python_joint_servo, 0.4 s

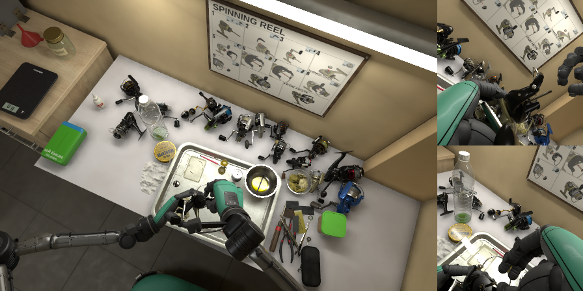R joints 107 44 -82 110 79 -61 61, 527 -7 272, -7 36 -93, 96 27 3, 9, tips 15 35 124, 24 58 125, 6 59 125, -10 40 66, -21 39 60. L joints 64 61 -86 123 127 26 24, 497 15 173, 20 -98 -5, -98 -20 -1, 75, tips 15 -1 125, 23 -94 125, 6 -88 125, -10 -43 55, -22 -42 50. Torso joints 199. Base. Camera 399 -78 1039, 34 12 -93, 35 -94 0
right.servo_j([1.866, 0.770, -1.434, 1.915, 1.373, -1.064, 1.073])
right.gripper.move(0.009)
right.move_thumb(0.015, 0.035, 0.124)
right.move_index(0.024, 0.058, 0.125)
right.move_middle(0.006, 0.059, 0.125)
right.move_ring(-0.010, 0.040, 0.066)
right.move_little(-0.021, 0.039, 0.060)
left.servo_j([1.124, 1.060, -1.501, 2.148, 2.218, 0.453, 0.415])
left.gripper.move(0.075)
left.move_thumb(0.015, -0.001, 0.125)
left.move_index(0.023, -0.094, 0.125)
left.move_middle(0.006, -0.088, 0.125)
left.move_ring(-0.010, -0.043, 0.055)
left.move_little(-0.022, -0.042, 0.050)
torso.move(0.199)
base.move(0.000, 0.000, 0.000)

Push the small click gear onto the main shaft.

right.servo_j([1.861, 0.771, -1.436, 1.920, 1.366, -1.061, 1.078])
right.gripper.move(0.010)
right.move_thumb(0.015, 0.034, 0.124)
right.move_index(0.024, 0.059, 0.125)
right.move_little(-0.021, 0.039, 0.059)
left.servo_j([1.125, 1.061, -1.501, 2.149, 2.219, 0.454, 0.413])
left.gripper.move(0.060)
left.move_thumb(0.018, -0.040, 0.121)
left.move_index(0.021, -0.064, 0.125)
left.move_middle(0.005, -0.080, 0.125)
left.move_ring(-0.010, -0.043, 0.056)
left.move_little(-0.021, -0.042, 0.051)
